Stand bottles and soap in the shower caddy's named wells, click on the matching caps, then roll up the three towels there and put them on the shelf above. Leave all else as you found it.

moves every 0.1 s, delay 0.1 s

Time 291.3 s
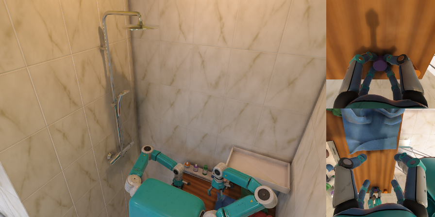C530 R594792477500600500404500472081t500453623i547500623m500547623r453500623e635728419 L532836520500600500527500404025t500518624i521500623m500479623r481500623e472777560

Lt500479487i468500480m500532480r533500479
Lt500472479i460500468m500540467r540500467
Lt500473480m500539468r539500468
Lt500474481i462500469r538500469
hold
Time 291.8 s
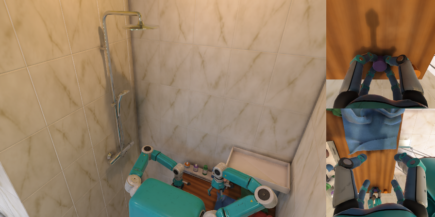C530 R594792477500600500404500472081t500453623i547500623m500547623r453500623e635728419 L532836520500600500527500404021t500516622i518500622m500482622r484500622e472777560

hold
hold
hold
L501498500
hold
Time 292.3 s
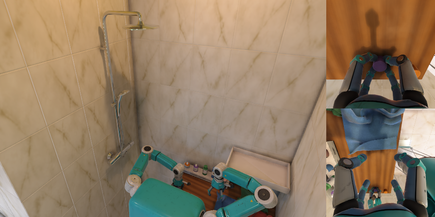C530 R594792477500600500404500472081t500453623i547500623m500547623r453500623e635728419 L532836520500600500527500404021t500516622i518500622m500482622r484500622e472777560

hold
hold
L500492500
L501483501
L504472504
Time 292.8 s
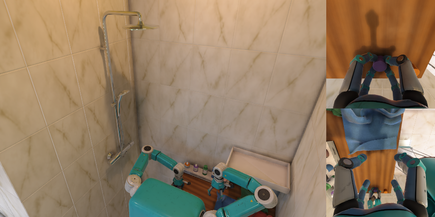C530 R594792477500600500404500472081t500453623i547500623m500547623r453500623e635728419 L532832520500600500527500404021t500516622i518500622m500482622r484500622e472775560

L507465506
L512465510i462499469r538499470
L517469515i462499469r538499470
L521474519i462499469m499539468r538499470
L523477522i462499470m499539468r538499470
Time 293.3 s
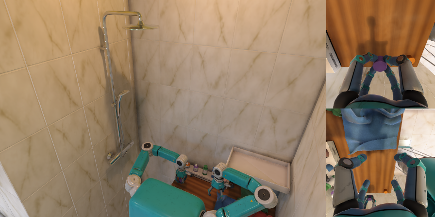C530 R594792477500600500404500472081t500453623i547500623m500547623r453500623e635728419 L540816527500600500527500404021t500516622i518500622m500482622r484500622e475767559

L524479523i462499470m499539468r538498470
L525479523i462499469m499539468r538498470
L525479523i462498469m499539468r538498470
L525480523i462498469m499539468r538498470
L525482524i462498469m499539468r538498470
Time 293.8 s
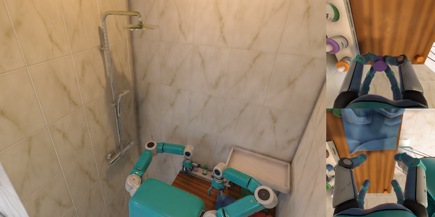C530 R594792477500600500404500472081t500453623i547500623m500547623r453500623e635728419 L554805540500600499527499404021t500516622i518500622m500482622r484500622e484762555

L525485525i462498469m499539468r538498470
L524489527i462498469m499539468r538498470
L524492529i462498469m499539467r538498470
L524495530i462498469m499539467r538498470
L523499530i462498469m499539467r538498470
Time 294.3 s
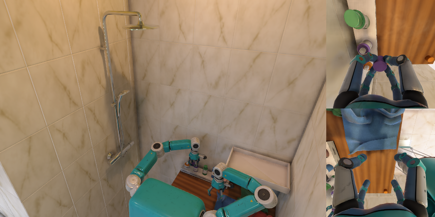C530 R594792477500600500404500472081t500453623i547500623m500547623r453500623e635728419 L567801555500600499527499404021t500516622i518500622m500482622r484500622e497760547

L518500524i462498469m499539467r538498470
L512499516i462498469m499539467r538498470
L505498508i462498469m499539467r538498470
L501499503i462498469m499539467r538498470
L500499500501500500500i462498469m499539467r537497470
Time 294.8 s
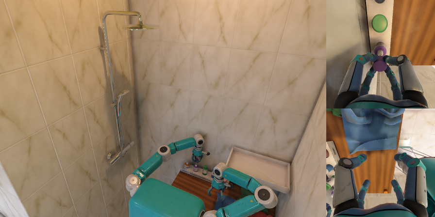C530 R594792477500600500404500472081t500453623i547500623m500547623r453500623e635728419 L573801563500600499527499404021t500516622i518500622m500482622r484500622e506760539

L500499499i462498469m499539467r537497470
Li462498469m499539467r538497470
L499500500i462498469m499539467r538497470
L499502500i462497469m499539467r538497470
L500505499i462497469m499539467r538497470
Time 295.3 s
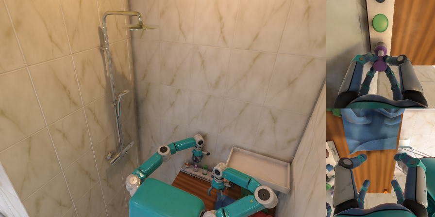C530 R594792477500600500404500472081t500453623i547500623m500547623r453500623e635728419 L573802563500600500527500404021t500516622i518500622m500482622r484500622e506760539

L500506499i462497469m499539467r538497471
L499507499i462497469m499539466r538497470
L499507499t500475482i462497469m499539466r538497470
L500507500i462497469m499539466r538497470
L500507500i462497469m499539467r538497470
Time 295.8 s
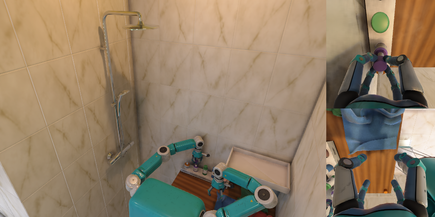C530 R594792477500600500404500472081t500453623i547500623m500547623r453500623e635728419 L573806563500600500527500404021t500516622i518500622m500482622r484500622e505763541

L499508499i462497469m499539466r538497470
L499507499i462497469m499539466r538497470
L500507499i462497469m499539466r538497470
L500507499i462497469m499539466r538497470
L499507499i462497469m499539466r538497470
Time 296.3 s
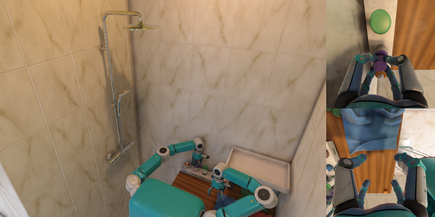C530 R594792477500600500404500472081t500453623i547500623m500547623r453500623e635728419 L573811563500600500527500404021t500516622i518500622m500482622r484500622e505765542

L499507500i462497469m499539466r538497470
L500505500i462497469m499539466r538497470
L500503499i462497469m499539466r538497470
Li462497469m498539466r538497470
L500502500i462497469m498539467r538497470
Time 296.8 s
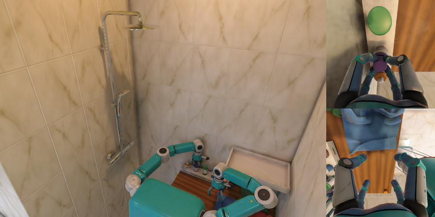C530 R594792477500600500404500472081t500453623i547500623m500547623r453500623e635728419 L573813563500600500527500404021t500516622i518500622m500482622r484500622e504766542

Li463497470m498539468r538497470
Li463497470m498539467r538497470
Li463497470m498539467r538497470
L500504500i463497470m498539467r538497470
L500507500i463497470m498539467r538497470
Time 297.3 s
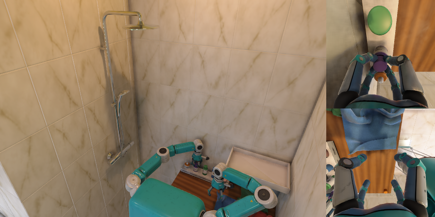C530 R594792477500600500404500472081t500453623i547500623m500547623r453500623e635728419 L573813563500600500527500404021t500516622i518500622m500482622r484500622e504767542

L500509500i463497470m498538467r537497470
L500510500i463497470m498538468r537497471
Lt499475483i463497470m498538468r537497471
Lt500474482m500537471r538500469
hold
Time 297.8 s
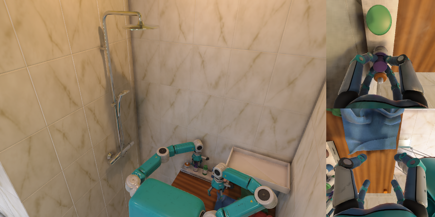C530 R593792476500600500404500472081t500453623i547500623m500547623r453500623e635728419 L573814563500600500527500404021t500516622i518500622m500482622r484500622e504767543

hold
L501508500
L501507500
L501504500
L500501500
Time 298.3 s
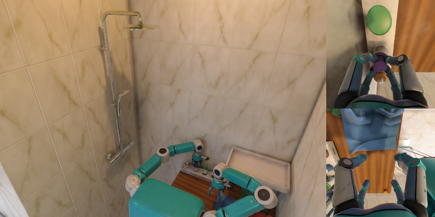C530 R594792476500600500404500472081t500453623i547500623m500547623r453500623e635728419 L573814563500600500527500404021t500516622i518500622m500482622r484500622e504767542

L500498500
L500496500
L500495500
L500494499
L500495499
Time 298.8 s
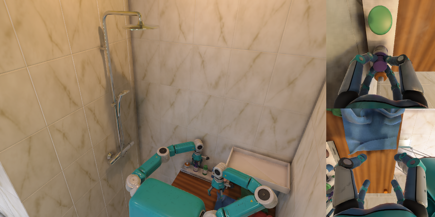C530 R594792477500600500404500472081t500453623i547500623m500547623r453500623e635728419 L573812563500600500527500404021t500516622i518500622m500482622r484500622e504766542

hold
hold
L500501499
L500504499
hold
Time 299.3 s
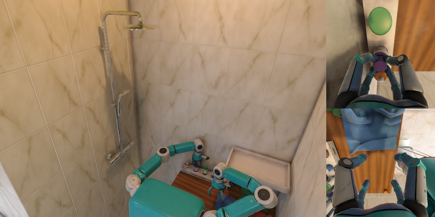C530 R594792477500600500404500472081t500453623i547500623m500547623r453500623e635728419 L573813563500600500527500404021t500516622i518500622m500482622r484500622e504767542

hold
Lt500480487i469500479m500531479r531500478
Lt500493497i488500495m500512495r512500495
Lt500501500i501500500m500499500r499500500
Lt500502500i502500500m500498500r498500500
Lt500503500i502500500m500498500r498500500
Lt500503500i503500500m500497500r497500500
Lt500508500i508500500m500492500r490500500
Li507500500m500493500
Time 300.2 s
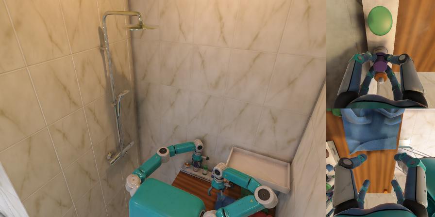C530 R594792477500600500404500472081t500453623i547500623m500547623r453500623e635728419 L573814563500600500527500404032t500522622i523500623m500477623r478500623e504767542

Lt500506500r493500500
Lr497500500
hold
hold
L499494499t500500501
L499488499
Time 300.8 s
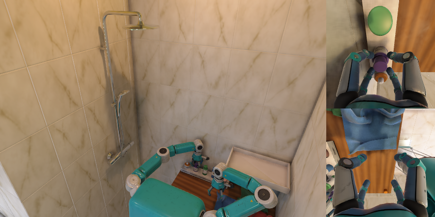C530 R594792477500600500404500472081t500453623i547500623m500547623r453500623e635728419 L573813563500600500527500404043t500528623i528500623m500471623r471500623e504766542

L497481497
L494478493
L489484487
L485493481
L483498478
